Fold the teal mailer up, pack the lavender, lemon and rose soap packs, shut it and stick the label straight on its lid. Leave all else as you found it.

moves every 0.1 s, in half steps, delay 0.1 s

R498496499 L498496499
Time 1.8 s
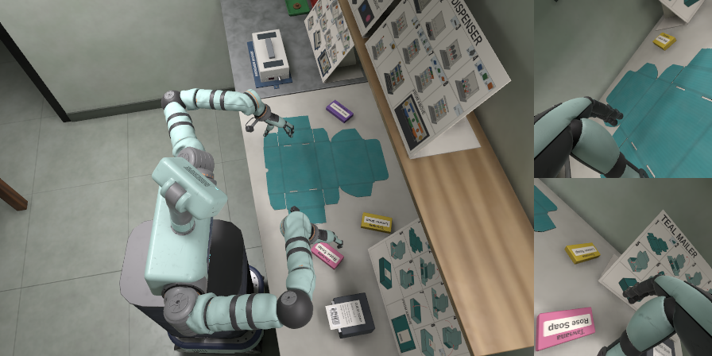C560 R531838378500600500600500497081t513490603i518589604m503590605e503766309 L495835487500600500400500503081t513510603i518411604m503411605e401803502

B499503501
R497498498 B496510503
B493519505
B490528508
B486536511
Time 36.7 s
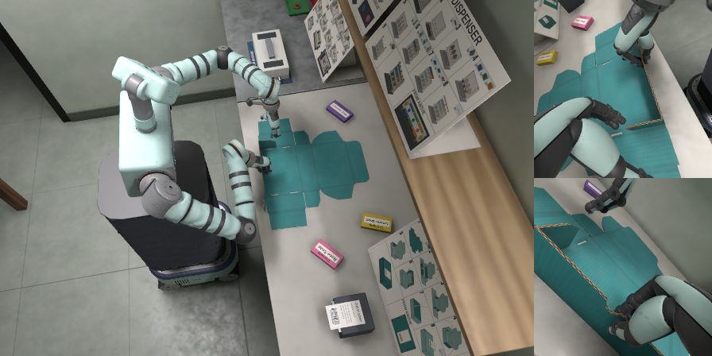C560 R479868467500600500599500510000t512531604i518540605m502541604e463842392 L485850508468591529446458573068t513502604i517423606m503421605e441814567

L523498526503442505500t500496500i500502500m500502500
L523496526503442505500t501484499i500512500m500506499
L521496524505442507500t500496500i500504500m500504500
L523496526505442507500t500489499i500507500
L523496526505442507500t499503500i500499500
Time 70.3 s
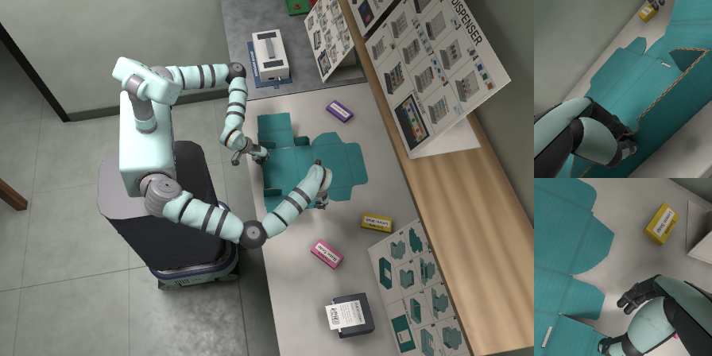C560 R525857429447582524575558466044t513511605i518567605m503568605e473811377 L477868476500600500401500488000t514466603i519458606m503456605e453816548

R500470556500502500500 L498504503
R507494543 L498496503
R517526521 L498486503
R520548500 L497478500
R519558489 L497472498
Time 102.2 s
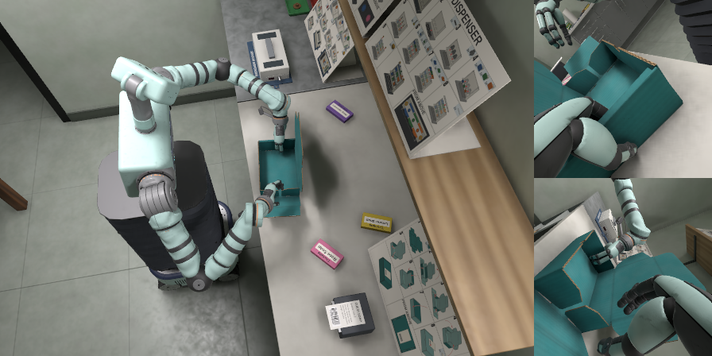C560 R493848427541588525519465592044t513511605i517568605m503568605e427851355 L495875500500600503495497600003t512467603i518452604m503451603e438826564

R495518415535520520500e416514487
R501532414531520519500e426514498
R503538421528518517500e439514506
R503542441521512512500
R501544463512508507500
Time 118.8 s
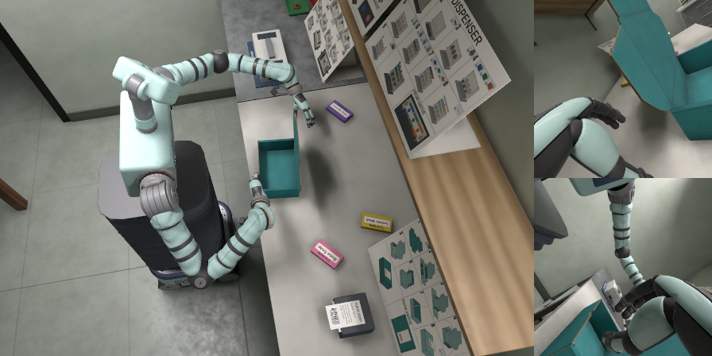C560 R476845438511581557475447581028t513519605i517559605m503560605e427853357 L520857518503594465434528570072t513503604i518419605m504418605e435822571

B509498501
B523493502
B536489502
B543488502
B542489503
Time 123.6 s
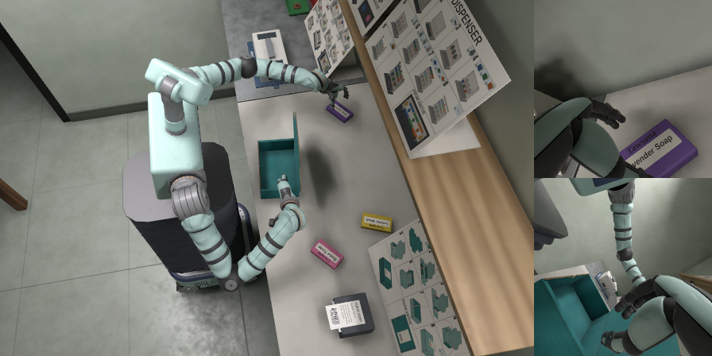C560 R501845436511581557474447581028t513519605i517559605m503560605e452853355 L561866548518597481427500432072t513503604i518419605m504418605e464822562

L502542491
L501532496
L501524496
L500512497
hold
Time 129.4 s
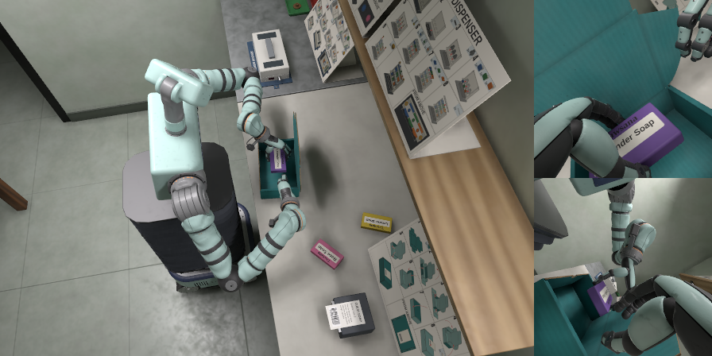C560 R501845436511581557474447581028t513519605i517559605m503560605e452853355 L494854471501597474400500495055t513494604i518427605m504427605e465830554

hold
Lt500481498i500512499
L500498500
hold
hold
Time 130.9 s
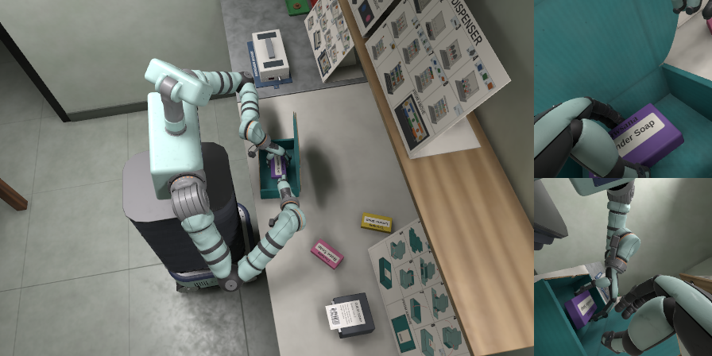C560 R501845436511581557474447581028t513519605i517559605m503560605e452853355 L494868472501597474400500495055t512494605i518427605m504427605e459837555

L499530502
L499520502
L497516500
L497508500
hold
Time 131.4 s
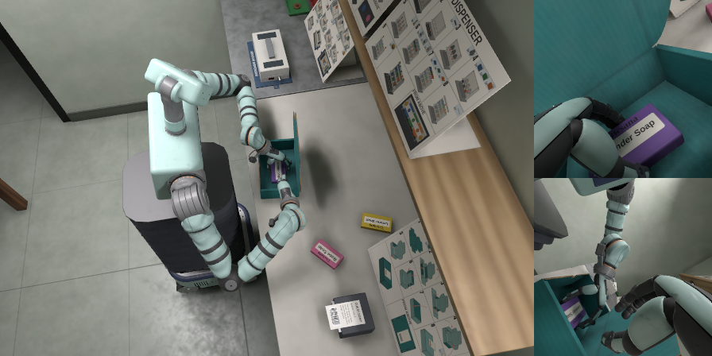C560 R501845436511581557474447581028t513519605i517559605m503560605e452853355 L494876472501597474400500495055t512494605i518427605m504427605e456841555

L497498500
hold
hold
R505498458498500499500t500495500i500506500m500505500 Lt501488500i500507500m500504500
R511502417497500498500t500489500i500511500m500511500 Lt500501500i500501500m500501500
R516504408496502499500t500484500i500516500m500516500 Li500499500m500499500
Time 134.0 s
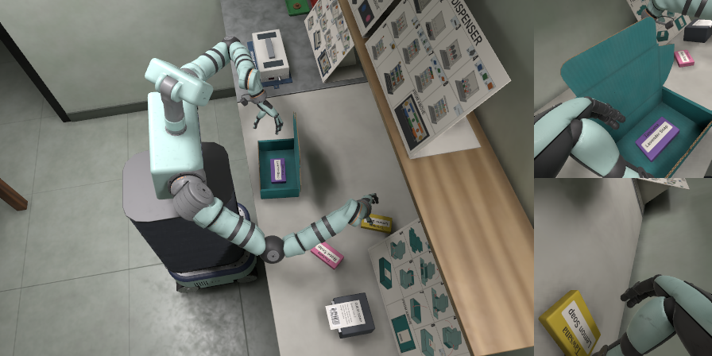C560 R579856414548587487526500597072t513496605i518581606m503581605e488834372 L484831491477590462403483518072t513503605i518418605m504419605e448812579

hold
R503510500
R511536496
R518552494500498500500
R519554495
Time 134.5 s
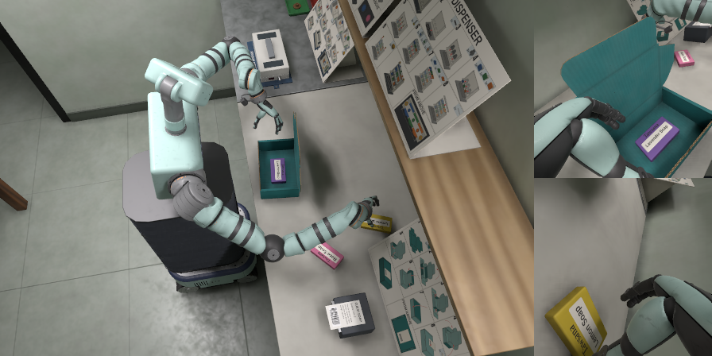C560 R581862414548587487526500597072t513496605i518581606m503581605e488835374 L484831491477590462403483518072t513503605i518418605m504419605e448812579

R517548495501498498500
R511540496
R508534496
R507528498
R504516498
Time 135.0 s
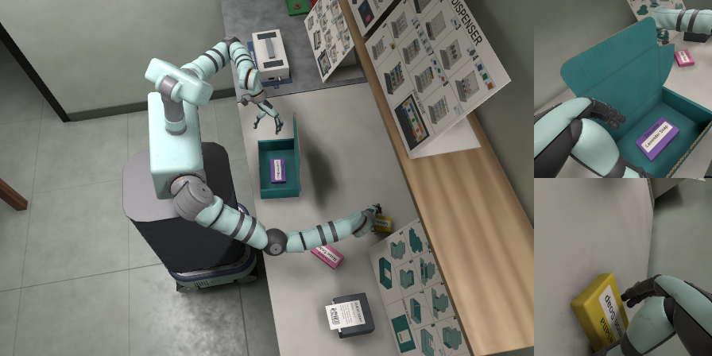C560 R585875413548587488524499597072t513496605i518581606m503581605e489836379 L484831491477590462403483518072t513503605i518418605m504419605e448812579

R500504500
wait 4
R498496499
hold
hold
R497494500t500502500i500498500m500497500
Rt500508500i500493500m500492500
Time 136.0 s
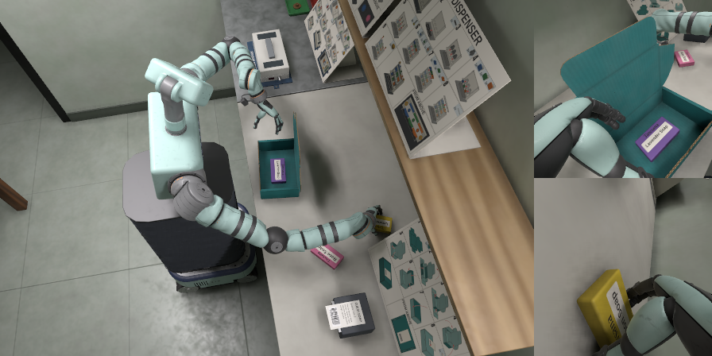C560 R586877413548587488524500597072t513497605i518581606m503581605e490836381 L484832491477590462403483518072t513503605i518418605m504419605e448812579

R497496500t500505500i500498500m500499500
Rt500511501i500494501m500497500
Rt500501500i500499500m500498500
Rt500503500i500498500m500495500
Rt500496499i500504499m500495500
Rt500512499i500495500
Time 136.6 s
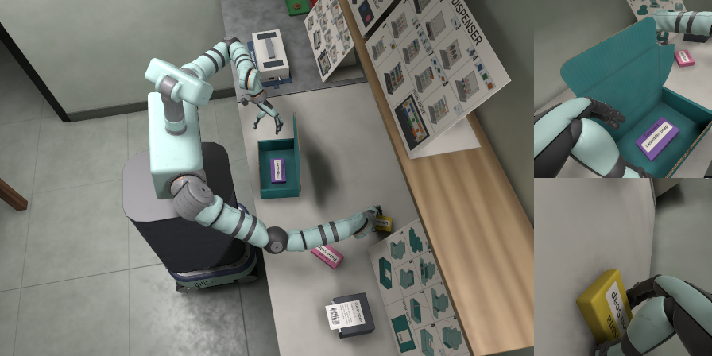C560 R586877413549587488524500597058t513504605i517576606m503575605e490836381 L484832491477590462403483518072t513503605i518418605m504419605e448812579

Rt501528497i500484500m500492499
Rt503541491i500475498m500489498
Rt502537492m500487498
Rt502538490i499475496m500483497
Rt502537490
Rt502535491i499477497m501485497
Rt502532493i500480498m501486498
Rt501526495i500484499m501489498
R497494500t501519498i500489500m500491499
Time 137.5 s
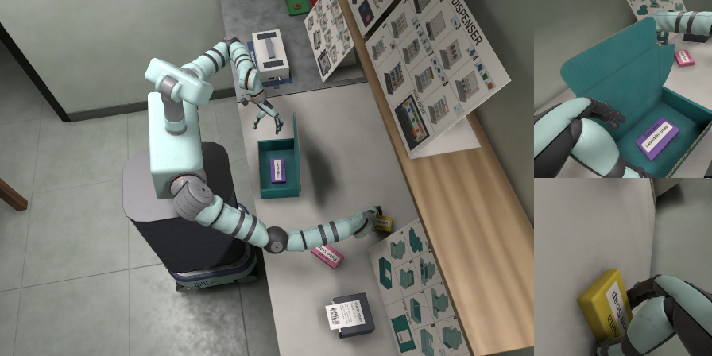C560 R586877413548587488524500597054t513507605i517574606m503574605e490836381 L484832491477590462403483518072t513503605i518418605m504419605e448812579

R494480501t500514499i500493500m500493499
R492462501t500510499i500495500m500495499
R483448502
R476438504t500519498i500490500m500492499 L497498500
R471438505500498500500t501529495i500483499m500488499
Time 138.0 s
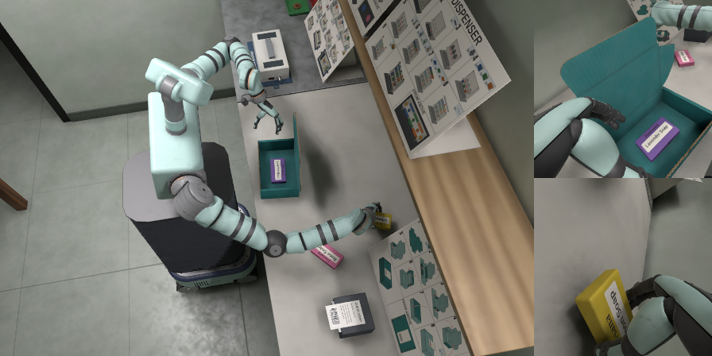C560 R584869413549587488524500597055t513506605i518574606m503574605e489836378 L484832491477590462403483518072t513503605i518418605m504419605e448812579

R465442503499496502500t501531494i500482498
R452452500499494504500i499481498m501487498e487504475
R437464493499490507500t501529494i499482498
R421478487498484509500t501527495i499484498m500488498
R410490482497480510500t501524496i500486499m500489498 L498496499501500498500
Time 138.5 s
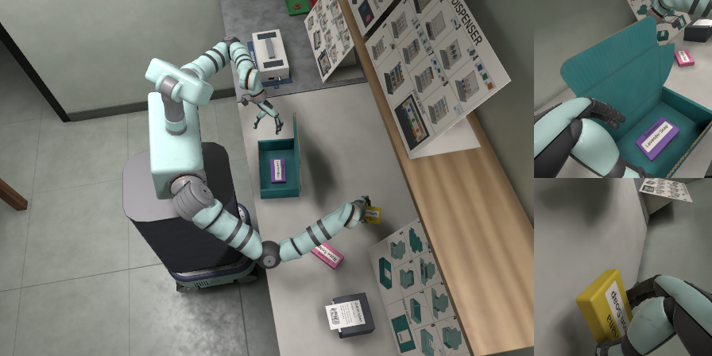C560 R570857413547588490518502598054t513507605i517573606m504574605e485836369 L484832492477590462403483518072t513503605i518418605m504419605e448812579

R404496480497480513500t500519498i500489500m500491499
R401496481497480513500t500515499i500492500m501493499
R402496482497480513500t500512499i500494500m500494499 L497498500
R402496482497478513500t500511500i500495500
R402498482497478513500t500517499i500492500m500493499e456492455
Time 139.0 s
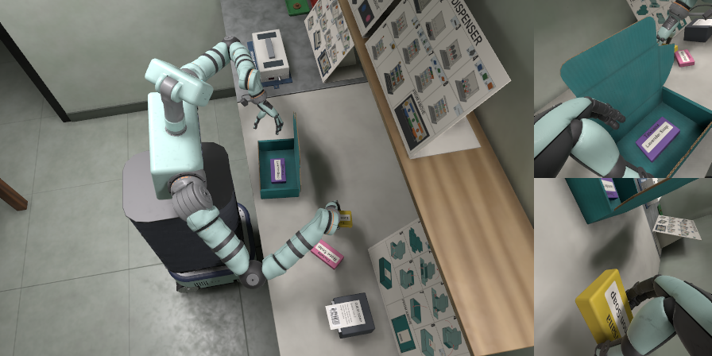C560 R544856408539592495499506600055t513506604i518574605m503574605e472836352 L484832491477590463403483518072t513503605i518418605m504419605e448812579

R404496483497480513500t501523497i500488499m500491499e455490460
R404494486499480514500t501528496i499485499m500489499e460482461
R405492494500480516500t501529495i499484499e464480464
R412484512502484517500t501528495e477480474
R419476528505486519500t501526496i500485499
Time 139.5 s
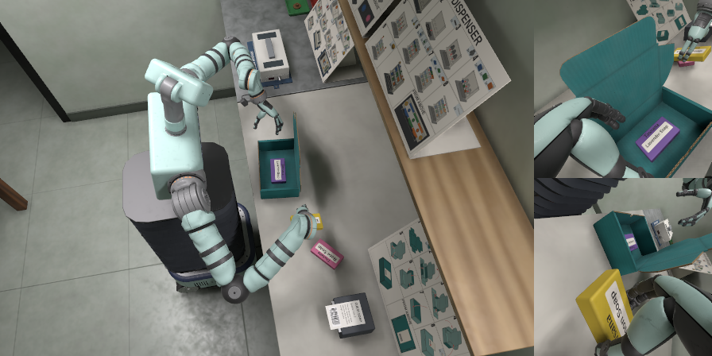C560 R517855406529596500480506598054t513507605i517574605m503574605e459833340 L484832491477590463403483518072t513503605i518418605m504419605e448812579

R423470544510488520500t501524496i500485499
R425466553511490521500t500523497i500486500
R427464557511492521500t500522497i500487499m501490498
R430464557512492520500t500521498i500488500
R442472561510496513500m501491499e524514521
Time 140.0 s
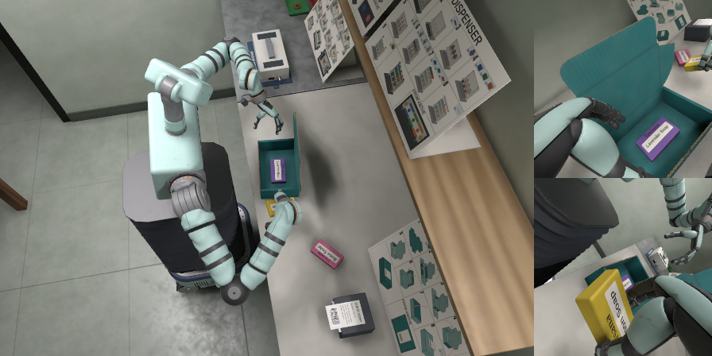C560 R496847419511599510471494595054t513507605i518574605m503574605e459828338 L484832491477590463403483518072t513503605i518418605m504419605e448812579

R457484571508502503500t500520498
R480498581503508492500t501524496i499487499m500490499
R496508589502512481500t502529495i499484499m500488499
R507514595500516474500t502530494i499483498m500488498e549546577
R510516597499518472500e548550591
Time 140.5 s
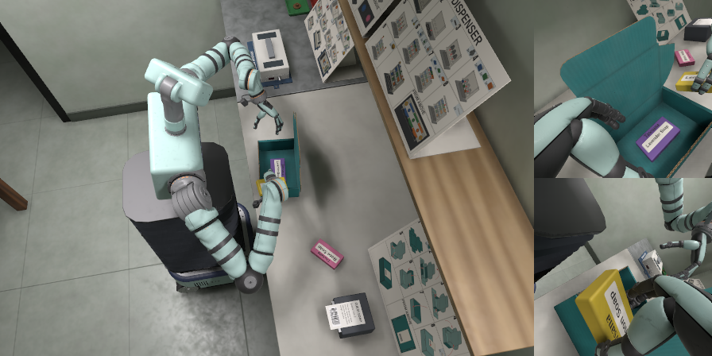C560 R490847440517598512476492597054t513507605i517573606m503574605e469834348 L484832491477590463403483518072t513503605i518418605m504419605e448812579

R512516598499518469500t501528495i500484499e542548599
R513516597499520469500t501525496i500485499m500489498e534546606
R512516595499520469500t500522497i500488499m500490498e523542610
R510516591498518470500t500518498i499490500m500492499e511538605
R504508556499510482500t500515499i499492500m500493499
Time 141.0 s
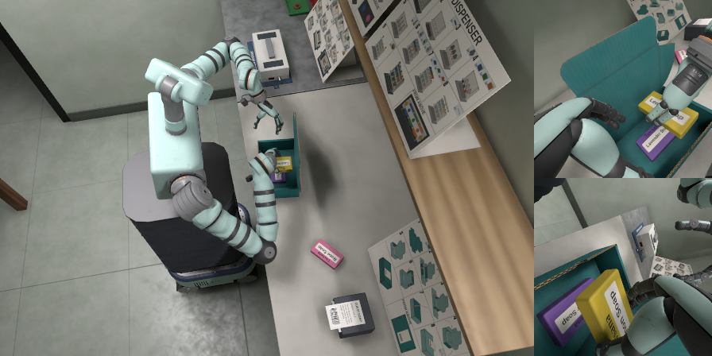C560 R495853467545589504493500600054t513507605i518574605m503574605e480846376 L484832492477590463403483518072t513503605i518418605m504419605e448812579

R499498517
Rt500518498i500490500m501492499
Rt501523497i500487500m501490499
R498498499t501526496i500485499m501489499
hold
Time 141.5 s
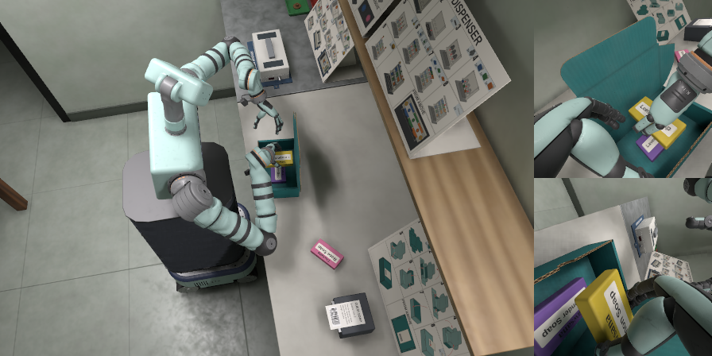C560 R495854472550587502495500600055t513506605i518573606m504574605e481849384 L484832491477590463403483518072t513503605i518418605m504419605e448812579

R497510500t501527496
R498532499t501526496
R498546496
R498548496t501524496i499487499m500490498
R497542498
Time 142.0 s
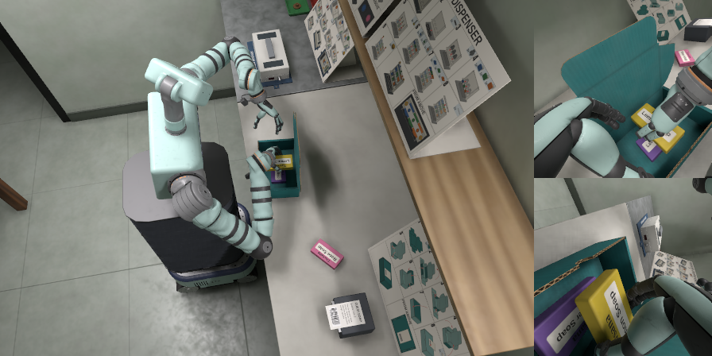C560 R495862472550587502495500600054t513506605i518573606m504574605e477852382 L484832492477590462403483518072t513503605i518418605m504419605e448812579

R498532499t501523497i500488499
R498526499t500522498m500491499
R497518498t500520498i500489500
R497510498t500519498i499490500m500492499
R498502499t500518498i499491500
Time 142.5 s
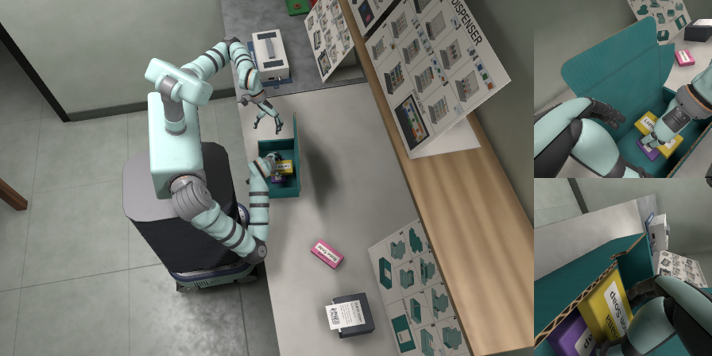C560 R495871471550587502495500600055t513506605i518573605m504574605e471855379 L484832492477590462403483518072t513503605i518418605m504419605e448812579

Rt500521498i500489500m500491499
Rt500522498i500488500
Rt500523497i500487499
Rt500512500i500494500m500495500 L498488516494500508500
Rt500500499i499500500m500499500 L497472546484502523500
Rt500499500i500501500m500501500 L505466562480500525500
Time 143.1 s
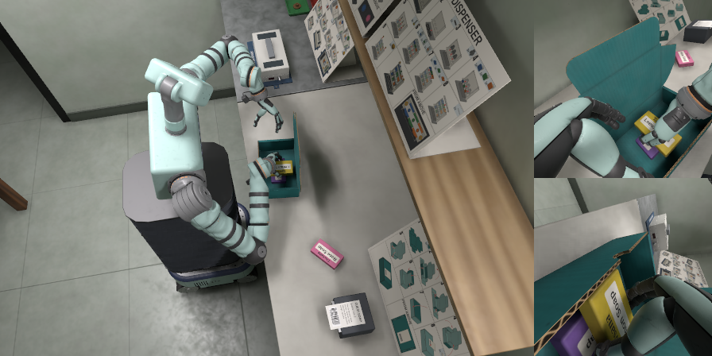C560 R495871471550587502495500600055t513506605i518574605m503574605e471855379 L484830494472587459404479519072t513503605i518418605m504419605e446812581

Rt500499500i500502500m500502500 L517472562484496518500
R498480499t500499500i500502500m500502500 L519482543490496510500
R500450497t500498500i500503500m500503500 L509492517
R498430496t500492500i500507500m500506500 Le501508498
R499428492t500493500i500505500
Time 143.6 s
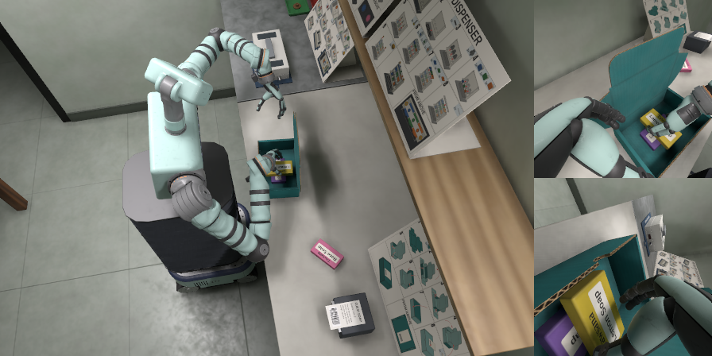C560 R495864471550587502495500600062t513503604i518577606m503577605e474854380 L487825506463578450407470520072t513503605i518418605m504419605e436808587

R502438478499502502500
R505450458499502504500t499499500
R508464435498502509500e505472445
R511476415499504512500e488472422
R512482403499504512500e474466406
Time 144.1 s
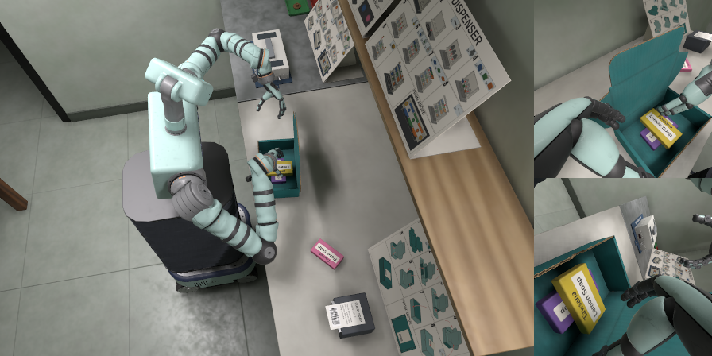C560 R497850460546589501497500600072t513497605i518582606m503582605e480846375 L487825506463578450407470520072t513503605i518418605m504419605e436809586

R514484401499504512500e466462404
R512486403499506512500e458458408
R512486403497506510500e451456413
R512486403497504510500e445454418
R512486403497504513500e440454427
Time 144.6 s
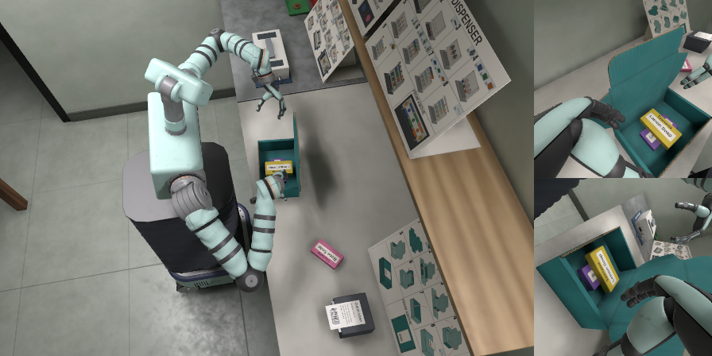C560 R500847433536593498501501600072t512497605i518582606m503582605e470835349 L487825506464579450407470520072t513503605i518418605m504419605e436809586

R517486404499508512500e438458439
R523488406501512508500e437468451
R534492412505520504500e440486466
R547494420510532497500e445506480
R560498427515542494500e454524494
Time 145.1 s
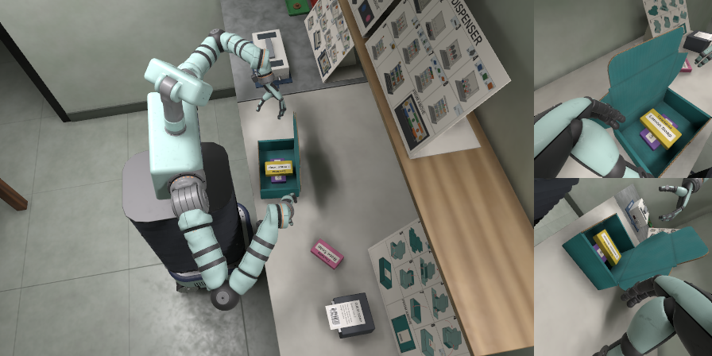C560 R507844408529596498513498599072t512497605i518582606m503582605e452826334 L487825506464579450407470520072t513503605i518418605m504419605e436809586

R567502431517548491500e462538506
R569510435512550491500e480536512
R568520442504546498500e503524512
R567536451494540508500e526508513
R563550458486536517500e547494514
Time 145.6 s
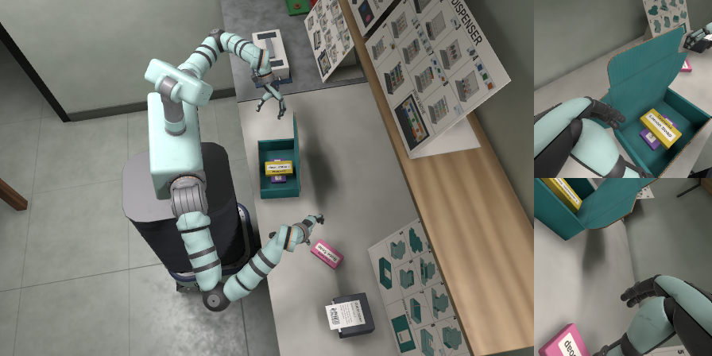C560 R526847391530595495553488584072t512497605i518582606m503582605e445833335 L487825505464579450407470520072t513503605i518418605m504419605e436809586

R549544470485526516500e543492513
R522520484491512508500
hold
R496498499
hold
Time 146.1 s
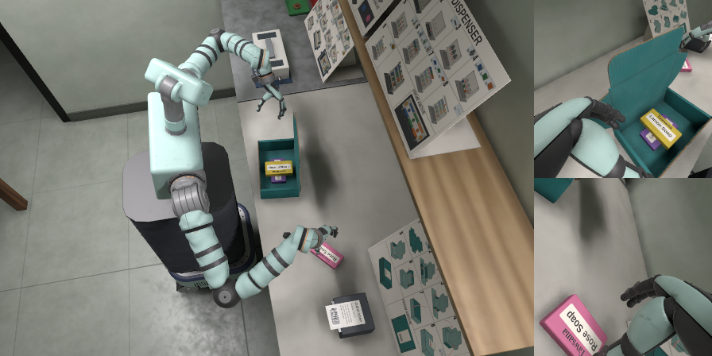C560 R534855385519597483565500576072t512497605i518582606m503582605e453832337 L487825505463579450407470520072t513503605i518418605m504419605e436809586

hold
hold
R502500501
hold
hold
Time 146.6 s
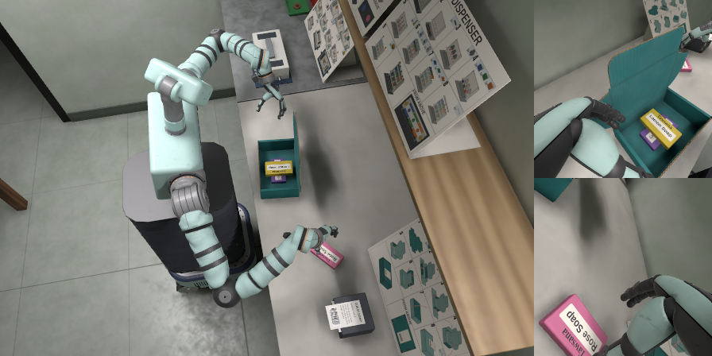C560 R535855385519597483565500576072t512497605i518582606m503582605e453832337 L487825506463579450407470520072t513503605i518418605m504419605e436809586

hold
R502526497
R508554496
R509560495
R509556495
R507550495e494534521
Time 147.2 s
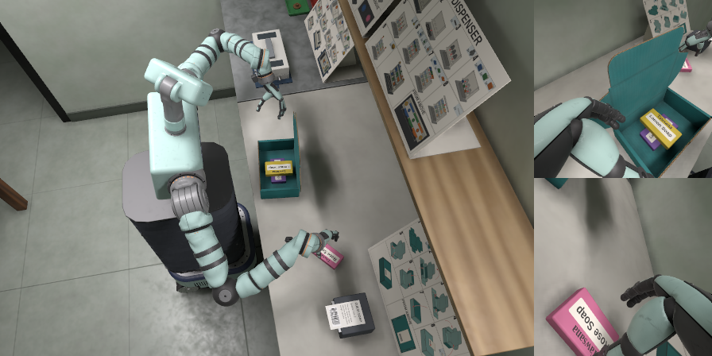C560 R536865384519597483565500576072t512497605i518582606m503582605e451837340 L487825506463579450407470520072t513503605i518418605m504419605e436809586

R504540495
R502532497
R502526497
R501514498
hold
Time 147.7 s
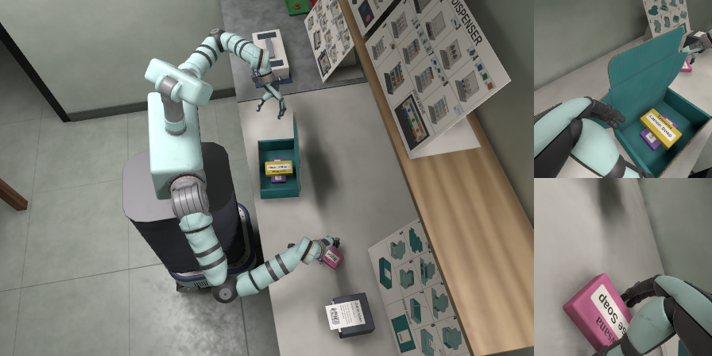C560 R538877383519597483565500576072t512497605i518582606m503582605e450844343 L487825506464579450407470520072t513503605i518418605m504419605e436809586

hold
R497496500
hold
R497496500
R496494499
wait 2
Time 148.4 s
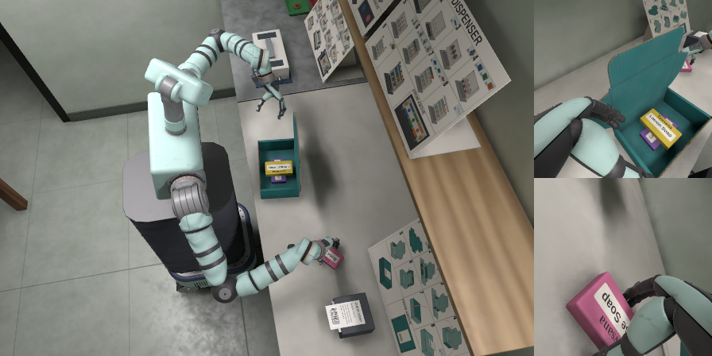C560 R538877383519597483565500576072t512497605i518582606m503582605e449844343 L487825506463579450407470520072t513503605i518418605m504419605e436809586

hold
Rt500505500i500495500m500495500
Rt500511500i500490500m500489500
Rt500505501i500498500m500499500
Rt501517499i500490500m500495499
Rt502530496i500482499m500491499
Rt503539491i499475497m500486498
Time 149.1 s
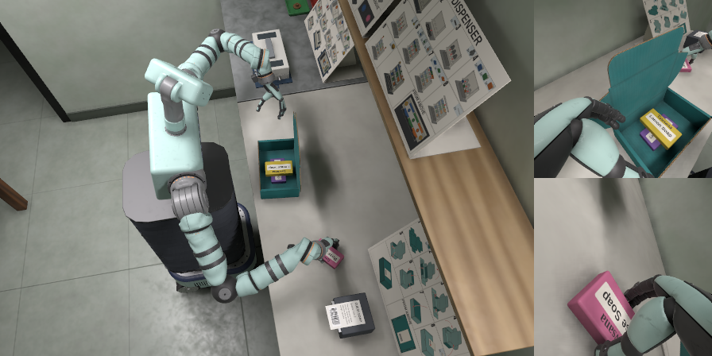C560 R538877383519597483565500576056t513507605i518575606m503575605e449844343 L487825505463579450407470520072t513503605i518418605m504419605e436809586

Rt502536492i499475497
Rt502538489i499472495m500484497
Rt502537490
Rt502536491i500474496m501485498
Rt502532492i500478497m501488498
Rt501526495i500483498m500491499
R499488502t501518498i500488500m500493500
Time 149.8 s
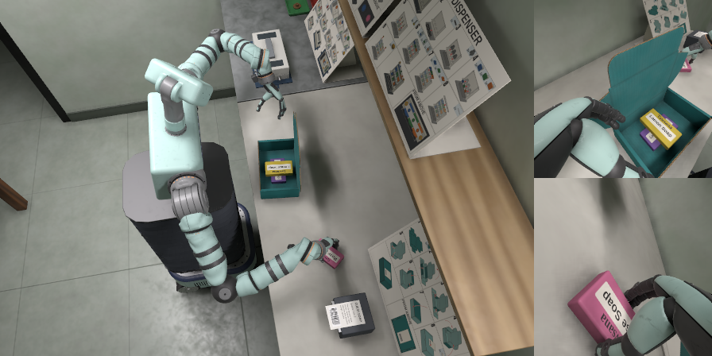C560 R538877383519597483565500576054t513507605i518573606m504574605e449844343 L487825506463579450407470520072t513503605i518418605m504419605e436809586

R496472502t500513499i500491500m500495500
R495454503t500509500i500494500m500496500
R492442507t500507500i500495500m500497500
R488436509t501514499i500491499m500495499
R484434510t501524497i499485499m500492499e511472486
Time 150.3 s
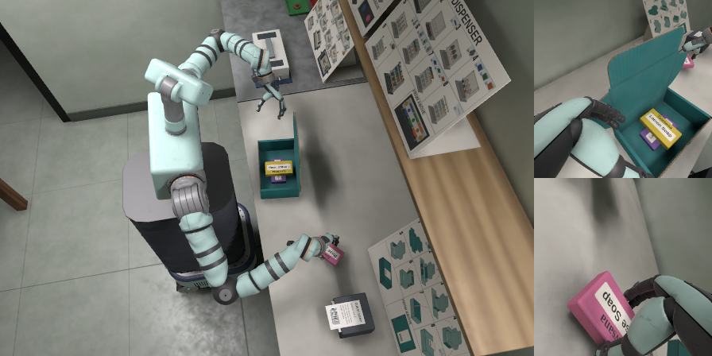C560 R537868384520597483565500576056t512505605i518573606m504574605e451839341 L487825505463579450407470520072t513503605i518418605m504419605e436809586

R475438513502496504500t503536492i499478497m500488498e508470486
R461444518504494508500t502534493
R444452522504490511500t502532493i500479497
R429464528507488513500t502528495i500481498m500489499
R420470537509484517500t502525496i499484499m500490499
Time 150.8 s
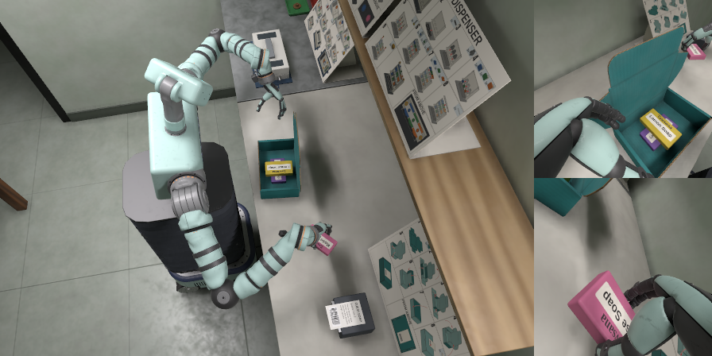C560 R528853388516598486562502579054t513507605i518573605m503574605e451830335 L487825505463579450407469520072t513503605i518418605m504419605e436809586

R420472544508478519500t501519498i499487499m500492499e494474485
R426476552509474517500t500514499i500490500m500494500
R432480561511470519500t500511500i500492500m500495500
R434480568511466519500t500512500
R436480572511464519500t501519498i500489499m500494499e540500516
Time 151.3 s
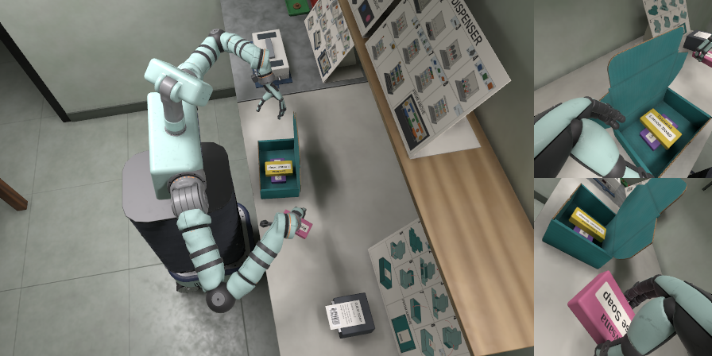C560 R507847402502600495543503590055t513505605i518573605m503574606e450823331 L487825505463579450407470520072t513503605i518418605m504419605e436809586

R438480573511462519500t501528496i500484499m501491499
R439480574514462518500t502534493i499479498m501488498
R446484575512466514500t502533494i499480498
R460492578508472506500t502530494i499481498m500489498
R477502584505480497500t502528495i500482498e564536561
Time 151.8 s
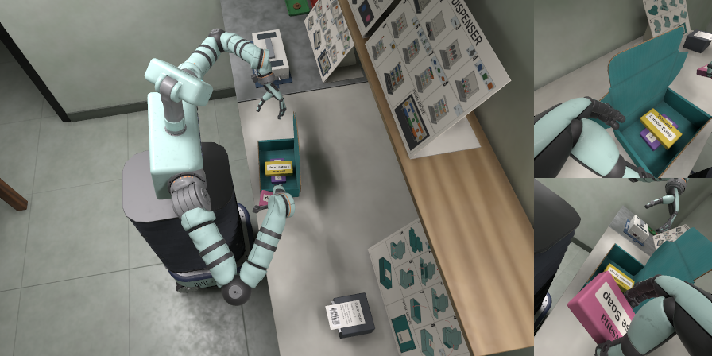C560 R491843422487599502510499599054t512506605i518573605m504573605e463823338 L487825506463579450407470520072t513503605i518418605m504419605e436809586

R494510589503488487500t502527495i500483498m500490498e562544574
R504516592502492478500t502525496i500484498m500491498e558542581
R511520593500496474500t501522497i499486499m500492499e552540586
R516522594499498472500t501520498i499488499m500493499e544540590
R516520594499498472500t501518498i499489499m500494499e534538593
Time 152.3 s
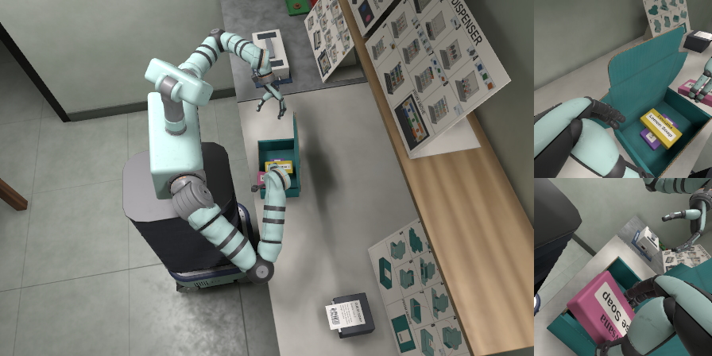C560 R490847446500600502498498600054t513506605i518573605m504573605e480833358 L487825506463579450407469520072t513503605i518418605m504419605e436809586

R514522592501498473500t501517499i500490500e526536594
R513522594501496473500e518534593
R510516571500498477500t500516499
R503504532t501521498i499488499m500493499
R498498506t501525497i499485499m500491499
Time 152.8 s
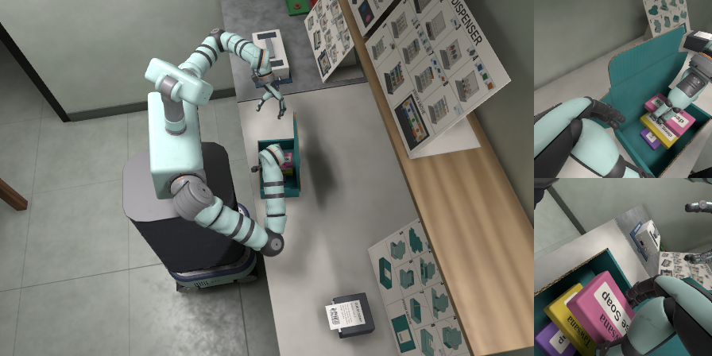C560 R495853470524597500496501600055t513506605i518573605m504573605e487841381 L487825506463579450407470520072t513503605i518418605m504419605e436809586

Rt501527496i499484498
Rt501526496
R498498499501498498500i500484499
R497502500t501524497i500485499
R498520499
